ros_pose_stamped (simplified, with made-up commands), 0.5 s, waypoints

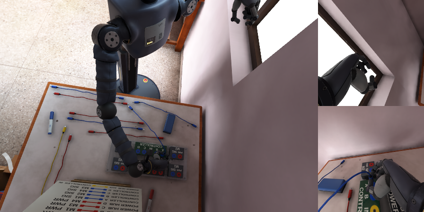R 599 -252 78, -29 63 -71, 91 42 0, 2, tips 17 35 106, 20 59 108, 6 45 62, -10 43 55, -22 42 51. L 386 212 587, 50 0 -87, -87 0 -50, 12, tips 17 -28 106, 17 -66 108, 6 -43 74, -10 -40 66, -21 -39 60. Base. Camera 552 -450 1044, -19 34 -92, 62 77 16
right_pose: {position: {x: 0.5986, y: -0.2524, z: 0.0785}, orientation: {x: -0.497, y: -0.781, z: -0.204, w: 0.318}}
right_gripper: {position: 0.0024}
right_thumb: {thumb_x: 0.0174, thumb_y: 0.0348, thumb_z: 0.1058}
right_index: {index_x: 0.0198, index_y: 0.0591, index_z: 0.1076}
right_middle: {middle_x: 0.0063, middle_y: 0.0453, middle_z: 0.0619}
right_ring: {ring_x: -0.0102, ring_y: 0.0431, ring_z: 0.0554}
right_little: {little_x: -0.0220, little_y: 0.0419, little_z: 0.0506}
left_pose: {position: {x: 0.3864, y: 0.2120, z: 0.5872}, orientation: {x: -0.683, y: 0.683, z: -0.183, w: 0.182}}
left_gripper: {position: 0.0120}
left_thumb: {thumb_x: 0.0171, thumb_y: -0.0278, thumb_z: 0.1060}
left_index: {index_x: 0.0173, index_y: -0.0663, index_z: 0.1081}
left_middle: {middle_x: 0.0061, middle_y: -0.0434, middle_z: 0.0745}
left_ring: {ring_x: -0.0100, ring_y: -0.0403, ring_z: 0.0662}
left_little: {little_x: -0.0215, little_y: -0.0392, little_z: 0.0596}
base: {forward: 0.0000, left: 0.0000, turn_left: 0.000}

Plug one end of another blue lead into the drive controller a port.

right_pose: {position: {x: 0.5965, y: -0.2528, z: 0.0676}, orientation: {x: -0.497, y: -0.782, z: -0.203, w: 0.317}}
right_gripper: {position: 0.0001}
right_thumb: {thumb_x: 0.0183, thumb_y: 0.0418, thumb_z: 0.1021}
right_index: {index_x: 0.0196, index_y: 0.0512, index_z: 0.1028}
right_middle: {middle_x: 0.0063, middle_y: 0.0453, middle_z: 0.0618}
right_ring: {ring_x: -0.0103, ring_y: 0.0433, ring_z: 0.0550}
right_little: {little_x: -0.0214, little_y: 0.0411, little_z: 0.0513}
left_pose: {position: {x: 0.3865, y: 0.2125, z: 0.5871}, orientation: {x: -0.683, y: 0.683, z: -0.183, w: 0.183}}
left_gripper: {position: 0.0122}
left_thumb: {thumb_x: 0.0171, thumb_y: -0.0277, thumb_z: 0.1061}
left_index: {index_x: 0.0170, index_y: -0.0663, index_z: 0.1081}
left_middle: {middle_x: 0.0060, middle_y: -0.0431, middle_z: 0.0744}
left_ring: {ring_x: -0.0101, ring_y: -0.0402, ring_z: 0.0666}
left_little: {little_x: -0.0210, little_y: -0.0390, little_z: 0.0603}
